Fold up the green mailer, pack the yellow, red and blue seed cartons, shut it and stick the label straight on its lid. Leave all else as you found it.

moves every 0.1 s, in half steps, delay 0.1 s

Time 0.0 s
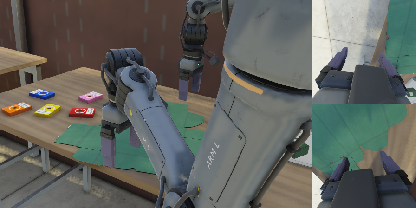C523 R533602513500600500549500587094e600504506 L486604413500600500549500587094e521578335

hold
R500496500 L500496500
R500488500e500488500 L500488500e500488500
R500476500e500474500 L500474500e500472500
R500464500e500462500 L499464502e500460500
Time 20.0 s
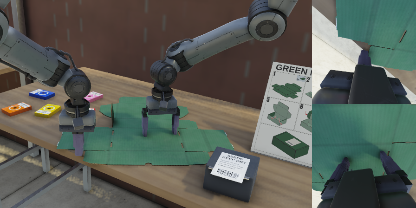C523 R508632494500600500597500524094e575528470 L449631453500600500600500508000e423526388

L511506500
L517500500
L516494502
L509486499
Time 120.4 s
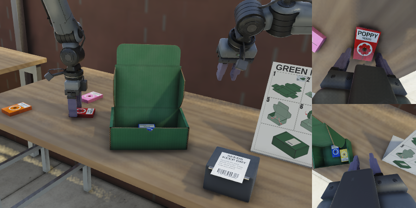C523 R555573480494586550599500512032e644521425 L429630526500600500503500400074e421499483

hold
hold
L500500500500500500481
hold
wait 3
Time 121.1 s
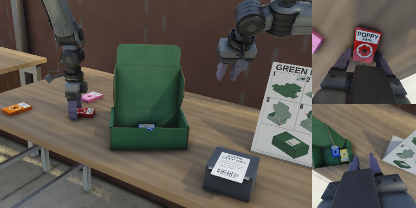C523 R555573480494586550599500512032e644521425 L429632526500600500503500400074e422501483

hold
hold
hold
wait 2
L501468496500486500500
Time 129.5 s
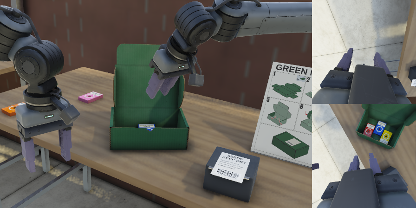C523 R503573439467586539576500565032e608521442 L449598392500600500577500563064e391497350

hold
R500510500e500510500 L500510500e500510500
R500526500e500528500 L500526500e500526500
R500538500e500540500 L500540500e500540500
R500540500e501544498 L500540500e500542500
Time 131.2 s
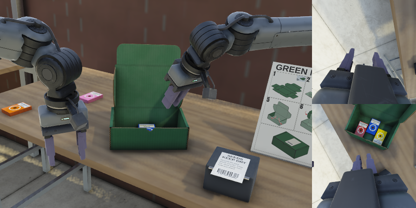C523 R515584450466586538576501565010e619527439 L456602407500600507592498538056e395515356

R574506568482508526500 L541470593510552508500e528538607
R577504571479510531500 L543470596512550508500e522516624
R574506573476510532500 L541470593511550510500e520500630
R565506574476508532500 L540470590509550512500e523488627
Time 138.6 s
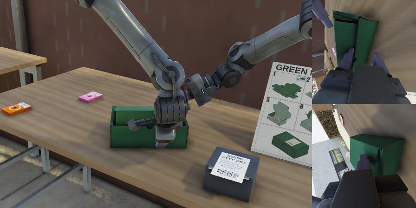C523 R516607501414549491549587505000e603522453 L508617465492571570508571430060e461509442

R500516489 L466448463487500500460
R500520489 L444436472473500497460
R499520491 L429434490459500496460e387426515
R499518497 L421436514453500496500
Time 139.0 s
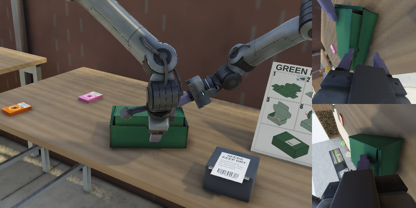C523 R516608500413549491549587505000e602523453 L502608459493578562508562422060e447504443

R498514499 L424442530451500495460
R498510499 L430450548451500495460
R498508499 L437456565451500495471
L440460574449498495500e480444503
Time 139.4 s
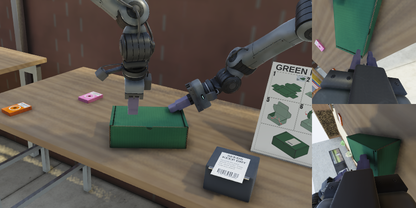C523 R516611499413549491549587505000e600524453 L486596465496595531510531405015e426485444

L446464570453498494500e503460510
L468476544472500496500e508478507
L489492513e507492505
hold
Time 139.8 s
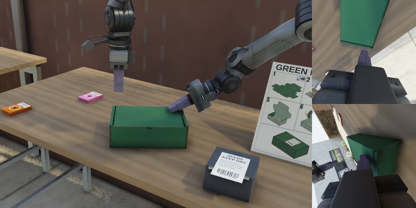C523 R516611500413549491549587505000e599524453 L475588479500600501511501401000e425477445

hold
R519468490499500497530
R538432475503500499500
R545430456522500499500
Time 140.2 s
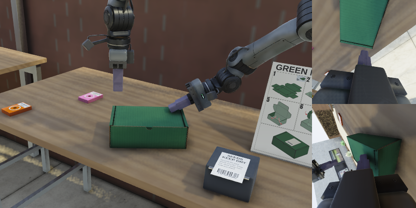C523 R516608499414549491549587505000e604523452 L474588479500600500510500401000e425476445

R533450437540500499500e618500412
R519470416556500498500
R514484401568500494500
R512490394574500490500
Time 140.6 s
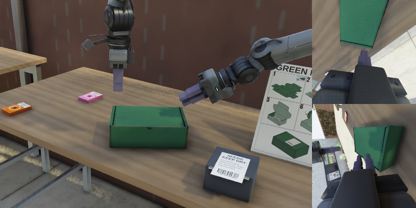C523 R524597485414552505551581528020e629522435 L474589479500600500511500401000e425476445

R511492391576500484500
R511494391573500479500
R511496391572500477500
R510496393571502472500e504518417
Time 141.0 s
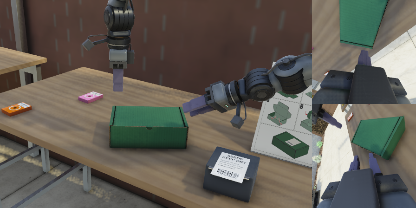C523 R527595462421551533558548566030e643521414 L475589479500600500510500401000e425476445

R510498393569504467500
R508498393566504462500
R508496393564504457500
R508496393562506452500
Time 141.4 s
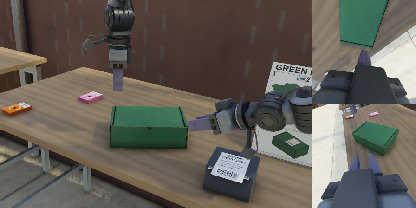C523 R530595438433545559564495577030e641526395 L475589479500600500511500401000e425476445

R509498391560508449500
R509498391557508448500
R508496393552510444500e412508376
R514502399548514443500e400486357
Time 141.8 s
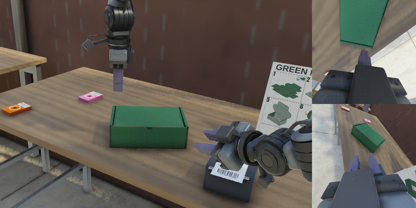C523 R533594414452536580554441559030e628532371 L475589479500600500511500401000e425476445

R524516402545516439500e384468353
R543536426538516439500e379468381
R560558462533516444500e372482425
R564568505520510460500e403498468
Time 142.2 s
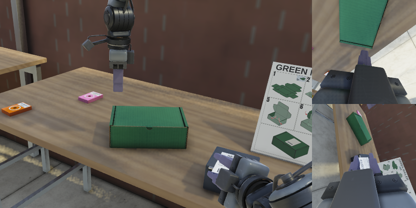C523 R539597394475523594524407529030e605526342 L475589479500600500510500401000e425476445

R551566541506504483500e456516504
R537548547
R514522526
hold
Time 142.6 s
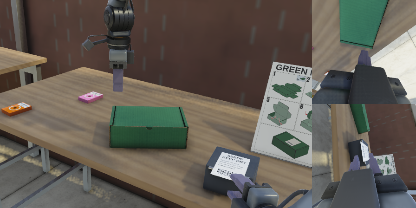C523 R550610399484518597508402519030e592528340 L475589479500600500510500401000e425476445

hold
R501500504
R499502527500498500500
R495504549500494500500
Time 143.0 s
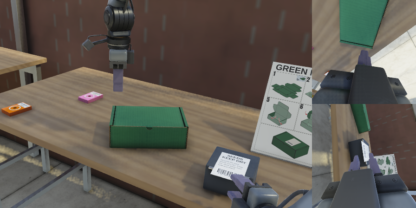C523 R550611400484518597508402520030e593529340 L475589479500600500510500401000e425476445

R493502550
R494500536
R494500517
hold
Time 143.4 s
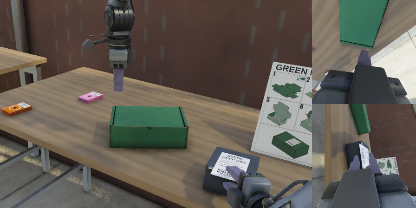C523 R549612409481518597507402520030e598531345 L475589479500600500511500401000e425476445

hold
R501500498500500500470
hold
hold
hold
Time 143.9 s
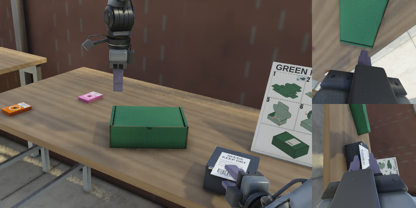C523 R549612410481518596507402520023e598531345 L475589479500600500511500401000e425476445

hold
hold
hold
hold
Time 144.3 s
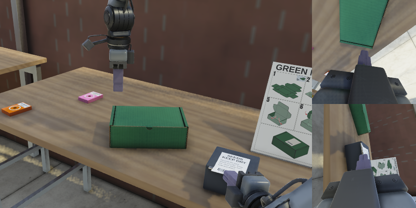C523 R549612410481518597507402520000e598531345 L475589479500600500510500401000e425476445

R499456497
R497414501
R488406515500498500500
R475418540500496500500
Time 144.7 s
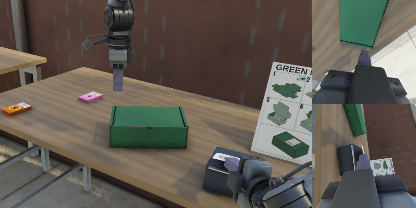C523 R548600410481518596507402520000e605528343 L475589479500600500510500401000e425476445

R463446568500490500500
R457474585502484501500
R453490592502482501500
R451496591500482500500
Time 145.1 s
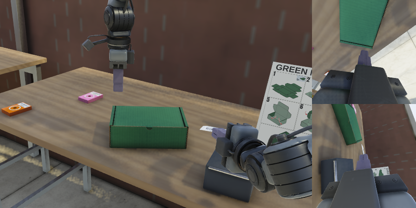C523 R540590426473518595506402520000e616528350 L475589479500600500511500401000e425476445

R454498590500484500500
R455498590500484500500
R455498592500482500500
R455498592500482500500 L505500504
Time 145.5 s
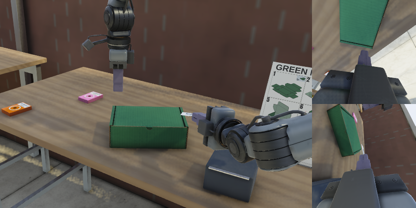C523 R529590446461518590503402521000e617535364 L475589479500600500511500401000e425476445

R453498592500482500500 L526498518
R452500589500482500500 L548496532500502500500
R449506586499484502500 L560496540500504500500
R443516577499484502500 L560496540
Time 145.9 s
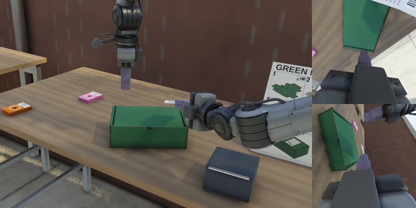C523 R519590466450517585501402520000e615541379 L482588484500600500509500400000e431477447

R431530558500482500500 L558496540500502500500
R428540541500484500500 L555498536
R455528520500490500500 L535498521500502500500
R486510504
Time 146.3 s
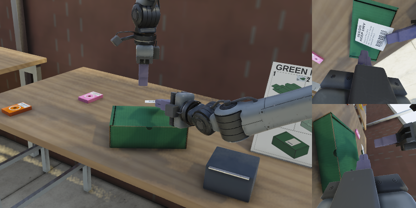C523 R504596478440516578499402520000e604546394 L494587492500600500508500400000e447479452

hold
R501500496498500499500
R500500500
hold
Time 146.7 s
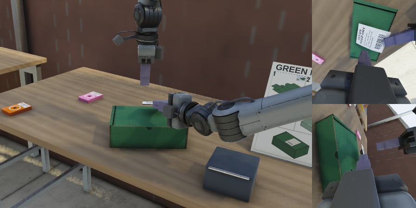C523 R504597477440517578499402521000e604546394 L494587492500600500507500400000e447479452

R500504500 L501504503
R504522499500496500500 L515524512
R508542501500494500500 L529544521
R508544501 L536556523
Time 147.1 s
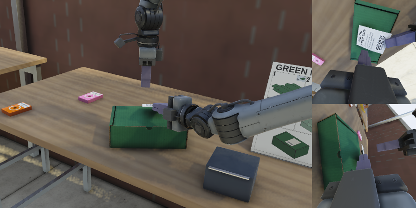C523 R504600478438517577498402521000e604546394 L496591494500600500507500400000e449481452

R500534500 L531558521
R497520501499500502500 L518562515
L513562511
L507552505
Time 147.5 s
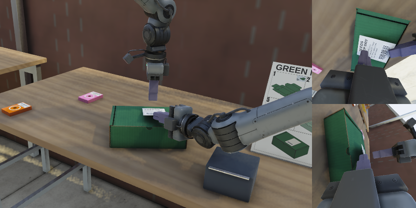C523 R505606478437517576499402521000e601547396 L502604498500600499508499400000e464491450

R501500498 L504538501
L497530501
R500500500500500500511 L500524500
L500514500
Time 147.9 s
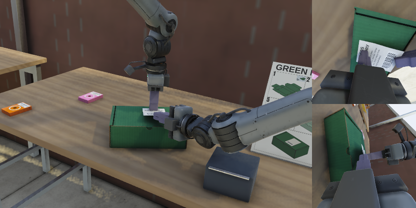C523 R505606478437517576499402521000e601547396 L502613498500600499507499400000e473499446

hold
hold
hold
hold
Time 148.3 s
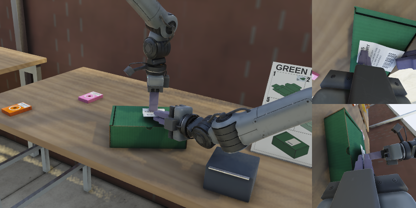C523 R505607478437517576499402521011e601547396 L502613499500600500507500400000e474500446

R500500500
hold
hold
R507500492
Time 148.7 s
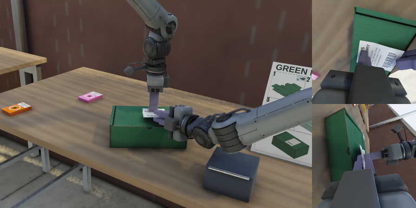C523 R505607478437517576499402521011e601547396 L502613499500600500507500400000e474500446

R514500484
R526502469
R532496463 L501504498
R537484460 L501494496
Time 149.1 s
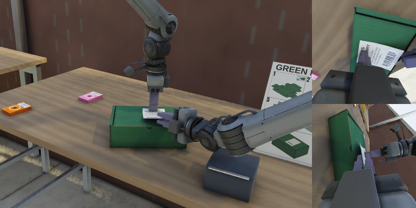C523 R509607473437517576499402521011e604546393 L502613499500600500507500400000e474500446

R542472464500500500540 L502482488e465474515
R542464470500500500540 L503482467e443468516
R543458479502500501540 L501490449
R546458484502500501540 L502504458
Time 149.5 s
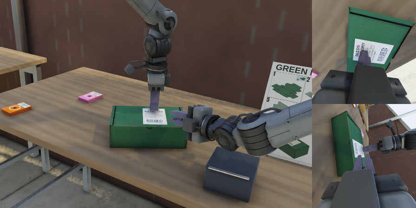C523 R518600466437517576498402521011e615543388 L503610494500600500507500400000e467496448

R549458488500500500540 L503514480
R548456489500500500540e557466501 L503518492
R541458491500500500535 L501520498
R525476494 L500514500
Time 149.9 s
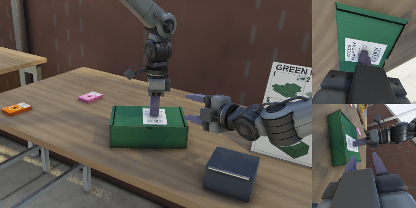C523 R528590463437517576498402521055e628536386 L503613489500600500507500400000e463496448

L500506500
R500498500502500501500 L499494497
L501480492
R500500500 L503478467
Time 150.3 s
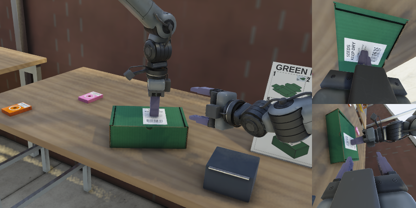C523 R530588462437517576498402521070e631533386 L503612489500600500508500400000e462497448

L502490446
L503506456
L503514480
L501520496
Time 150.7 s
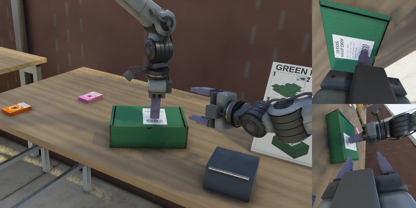C523 R530588462437517576498402521070e631533386 L504611480500600500507500400000e456495448

L498522499
L499514497
L501508498
hold
hold
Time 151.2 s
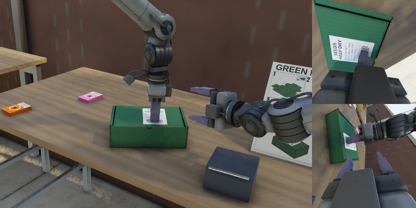C523 R530588463437517576498402520070e631533386 L504613480500600500508500400000e456497448

L496474494e484474509
L489440490500500500540
L472426484500500500540
L458434475500500500540
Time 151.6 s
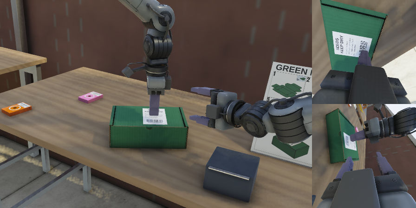C523 R530588463437517576498402520070e632533386 L502605478500600500507500400000e452492449

L449446465500500500540
L446452460498500499540
L442456459498500499540
L445460464500500500528
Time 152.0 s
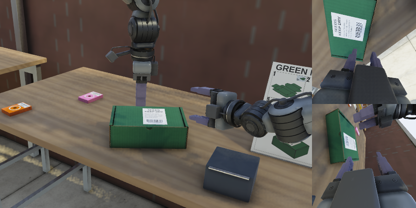C523 R530588463437517576498402520070e632533386 L491593471500600500508500400049e436483448

L466476477
hold
L502500501
hold
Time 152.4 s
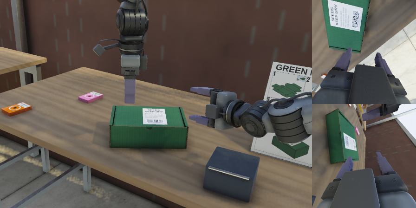C523 R530588463437517576498402520070e632533386 L485589467500600501508500400070e426479445

hold
hold
hold
hold
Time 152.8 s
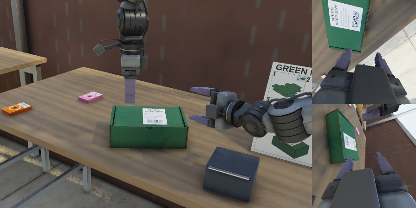C523 R530588463437517576498402520070e632533386 L485589467500600500508500400070e426479445

hold
hold
hold
hold
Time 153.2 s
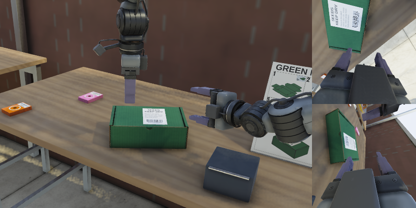C523 R530588463437517576498402520070e632533386 L485589467500600500508500400070e427479445

done
